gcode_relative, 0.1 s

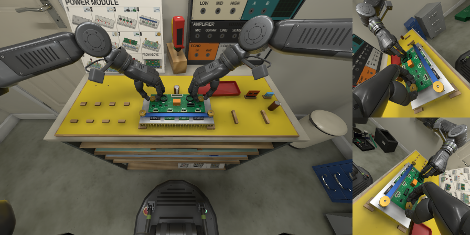R 482 -94 77, 0 0 -100, -5 100 0, 17, tips 14 30 124, 24 61 126, 6 63 126, -10 42 57, -22 41 52. L 483 92 75, 0 -1 -100, -6 100 -1, 17, tips 15 -31 124, 24 -64 126, 7 -63 125, -10 -41 57, -22 -41 52. Base. Head 0 45. Camera 181 1 410, 54 0 -84, 0 -100 0

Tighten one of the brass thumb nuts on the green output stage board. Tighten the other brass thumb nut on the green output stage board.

T1 G91 G1 X-0.1 Y0.5 Z-1.1 A0.0 B0.3 C-10.1 S1.8
T1 M100 (ring) -0.9 0.8 -0.5
T1 M100 (little) -0.5 1.3 -1.3
T2 G91 G1 X0.2 Y-1.2 Z-0.1 A-0.1 B0.0 C-10.1 S2.5
T2 M100 (ring) 0.1 -1.1 -0.8
T2 M100 (little) -0.4 -1.2 -1.2
